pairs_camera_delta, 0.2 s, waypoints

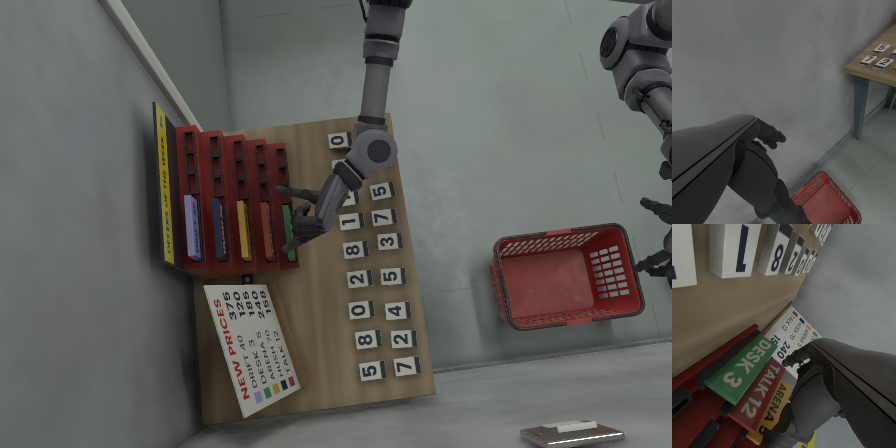R -102 -10 1023, -98 13 15, 11 98 -15, 72, tips 15 -12 123, 26 105 125, 5 44 75, -11 40 66, -27 37 60. L 552 20 931, -6 4 100, 3 -100 4, 96, tips 15 12 123, 26 -105 124, 5 -106 125, -16 -106 122, -40 -102 103. Base. Camera 1101, 0 -22 -98

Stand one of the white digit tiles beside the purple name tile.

R: position x=+13 y=-9 z=+9 rotation rx=+0.0 ry=+9.8 rz=-1.5 grip=-11 thumb thumb_x=+0 thumb_y=+9 thumb_z=+1 index index_x=-1 index_y=-9 index_z=+1 middle middle_x=+0 middle_y=+0 middle_z=+0 ring ring_x=+0 ring_y=+0 ring_z=+0 little little_x=+0 little_y=+0 little_z=+0 | L: position x=+0 y=+0 z=+0
